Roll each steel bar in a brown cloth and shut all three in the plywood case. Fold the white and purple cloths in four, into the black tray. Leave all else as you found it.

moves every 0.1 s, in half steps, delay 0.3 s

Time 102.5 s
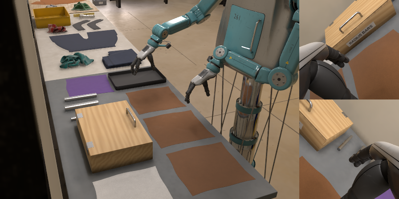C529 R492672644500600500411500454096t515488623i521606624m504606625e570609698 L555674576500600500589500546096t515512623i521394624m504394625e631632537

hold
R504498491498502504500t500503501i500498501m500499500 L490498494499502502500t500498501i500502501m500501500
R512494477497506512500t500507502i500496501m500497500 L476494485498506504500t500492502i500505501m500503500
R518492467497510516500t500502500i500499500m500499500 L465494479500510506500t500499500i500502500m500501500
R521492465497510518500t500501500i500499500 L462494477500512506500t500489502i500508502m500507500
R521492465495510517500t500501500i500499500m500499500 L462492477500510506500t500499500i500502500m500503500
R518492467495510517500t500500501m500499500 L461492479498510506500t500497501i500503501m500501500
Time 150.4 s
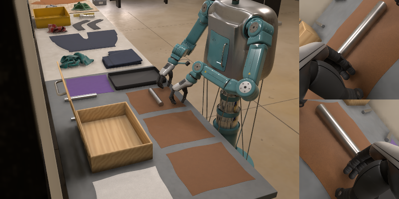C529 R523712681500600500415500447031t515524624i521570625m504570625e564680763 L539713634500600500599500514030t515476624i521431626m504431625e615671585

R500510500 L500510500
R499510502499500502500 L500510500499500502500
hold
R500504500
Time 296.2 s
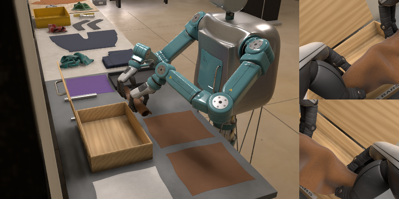C529 R473678585508598481412498452017t516526624i521559626m504555626e515667665 L485678557491598519595503530022t518479625i522441627m501444626e564649504

B506507500
B505507500
B504506500
B504505500
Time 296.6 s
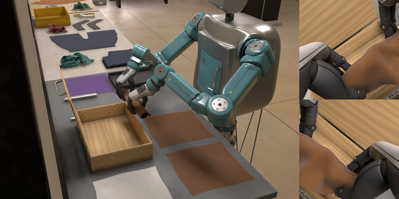C529 R471678581508598481412498452017t516526624i521559626m504555626e513667661 L484678553491598519595503530022t518479625i522441627m501444626e562649500

B504504500
B503504500
hold
B501502500
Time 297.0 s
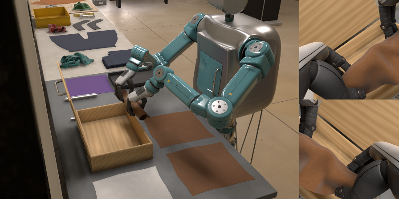C529 R471678577508598481412498452017t516526624i521559626m504555626e512667658 L483678550491598519595503530022t518479625i522441627m501444626e562649497

hold
B504504500
B508510501
B509512501
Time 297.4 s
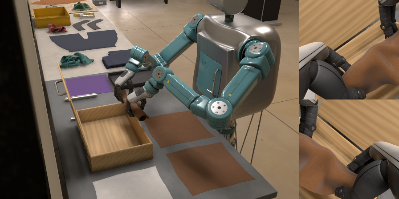C529 R470678576508598481412498452017t516526624i521559626m504555626e512667657 L483678549491598519595503530022t518479625i522441627m501444626e561649496

hold
hold
hold
hold
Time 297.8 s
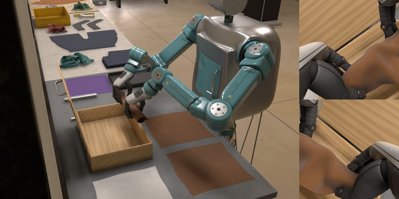C529 R469678572508598481413498452017t516526624i521559626m504555626e511667653 L481678544491598519595502530022t518479625i522441627m501444626e560649492

hold
hold
hold
hold
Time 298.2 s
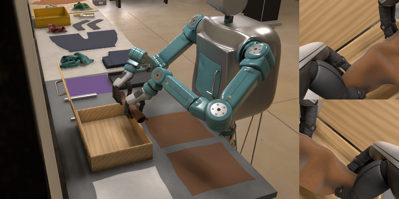C529 R469678572508598481413498452017t516526624i521559626m504555626e511667652 L481678544491598519595503530022t518479625i522441627m501444626e560649492

hold
hold
R481496494498502504500 L479498493498502504500
R460498487496502509500 L457498484496504509500
